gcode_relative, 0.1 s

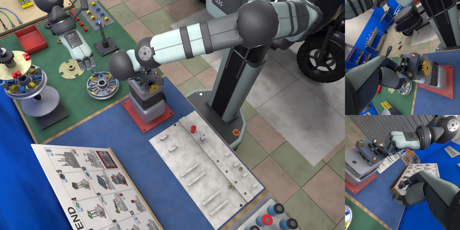R 617 -77 293, -1 0 -100, -1 100 0, 11, tips 13 23 104, 13 56 106, 5 37 63, -8 34 56. L 510 27 260, 1 -1 -100, 62 78 0, 0, tips 13 -31 103, 13 -49 105, 5 -38 53, -9 -36 46. Base. Camera 723 452 880, -31 -37 -88, -80 59 4

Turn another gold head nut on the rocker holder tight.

T1 G91 G1 X-0.5 Y-0.3 Z0.3 A0.0 B0.0 C0.0 S10.6
T2 G91 G1 X-0.5 Y-0.4 Z0.0 A0.2 B-0.1 C-11.2 S0.0
T2 M100 (thumb) -0.8 1.3 0.9
